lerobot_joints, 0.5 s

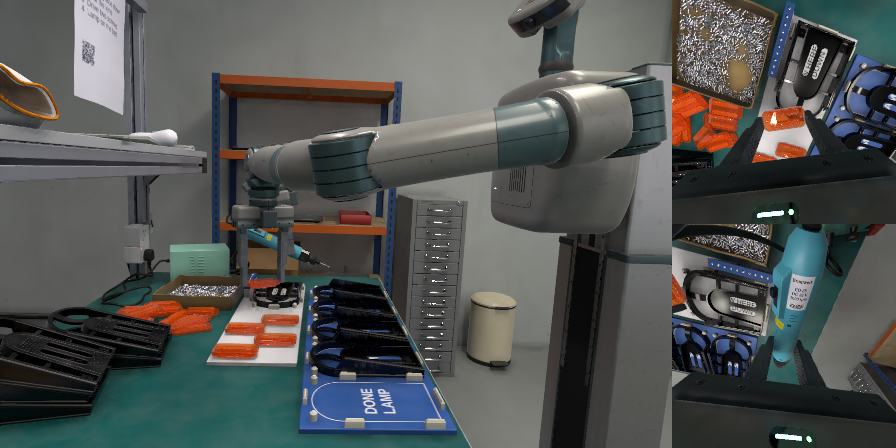R joints 86 42 -94 89 -83 90 -139, 613 -273 98, -21 3 -98, 9 -99 -5, 36. L joints 78 6 -84 73 77 -91 3, 659 -46 75, 0 0 -100, -89 -45 0, 76. Torso joints 657. Base. Camera 531 885 328, -4 -99 -13, -100 3 4
{"right_j1.pos": 85.7, "right_j2.pos": 41.9, "right_j3.pos": -93.6, "right_j4.pos": 88.5, "right_j5.pos": -83.3, "right_j6.pos": 90.4, "right_j7.pos": -139.3, "right_grip.pos": 28, "left_j1.pos": 78.1, "left_j2.pos": 5.9, "left_j3.pos": -84.0, "left_j4.pos": 73.2, "left_j5.pos": 77.3, "left_j6.pos": -91.0, "left_j7.pos": 3.4, "left_grip.pos": 59, "t1.pos": 657.3, "forward.pos": 0.0, "left.pos": 0.0, "turn_left.pos": 0.0}

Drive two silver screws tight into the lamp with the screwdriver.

{"right_j1.pos": 86.4, "right_j2.pos": 57.7, "right_j3.pos": -89.0, "right_j4.pos": 114.4, "right_j5.pos": -104.8, "right_j6.pos": 71.5, "right_j7.pos": -133.4, "right_grip.pos": 20, "left_j1.pos": 76.1, "left_j2.pos": -2.8, "left_j3.pos": -81.2, "left_j4.pos": 67.8, "left_j5.pos": 73.3, "left_j6.pos": -92.6, "left_j7.pos": 46.1, "left_grip.pos": 56, "t1.pos": 657.5, "forward.pos": 0.0, "left.pos": 0.0, "turn_left.pos": 0.0}
